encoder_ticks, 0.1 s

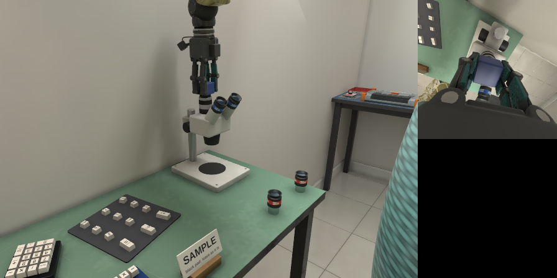R joints 149 -14 5 86 10 -62 165, 798 -43 299, 0 0 -100, 36 -93 0, 44. Torso joints 513. Camera 41 452 465, 78 -52 -35, -56 -83 -2
3744,1893,2101,3029,2164,1346,3930,44,513

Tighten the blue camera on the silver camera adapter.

3744,1891,2101,3031,2167,1353,3936,39,513
